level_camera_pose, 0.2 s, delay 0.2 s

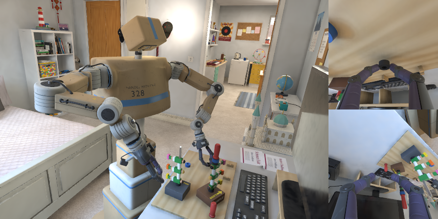R 9 483 656, 56 83 7, -13 0 99, 36, tips 0 -26 146, 0 26 147. L 295 691 1068, 32 85 -42, 80 0 60, 20, tips 0 22 145, 0 -15 146. Base. Camera 1464, 2 33 95, 100 -5 0
R502621414556583507487500599036t500500500i500500500 L574673517532585458580500560020t500500500i500500500 B500500500

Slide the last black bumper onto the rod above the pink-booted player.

Ri500501500 L577652508529585456583500555006t500489496i500514494
